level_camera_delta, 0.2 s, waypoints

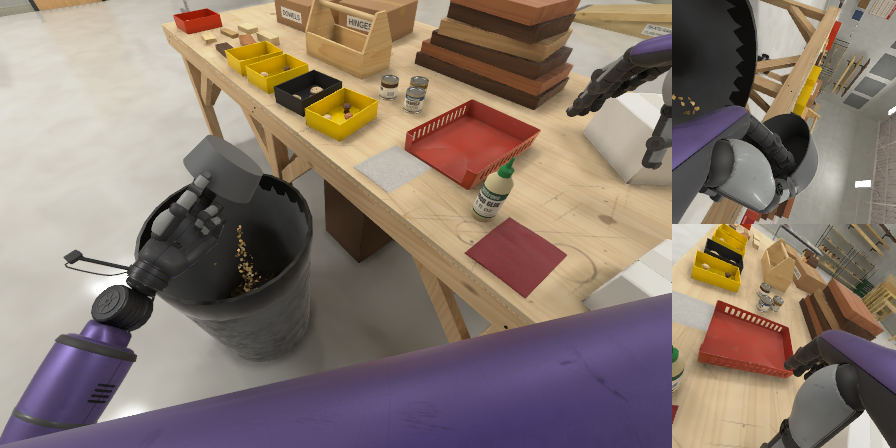R 599 351 568, 0 100 -1, -20 0 98, 168, tips 26 -19 216, 37 182 218, 7 183 219, -22 184 213, -49 181 180. L -320 484 556, 57 -66 49, 5 -57 -82, 0, tips 26 -69 217, 42 -93 219, 11 -91 217, -18 -75 98, -39 -73 89. Camera 566, 0 76 65, 100 0 0

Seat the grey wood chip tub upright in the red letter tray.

R500500500500500500500i500500500 L498496502501495486500t503471489i497515494m499507497r500500500l502501501
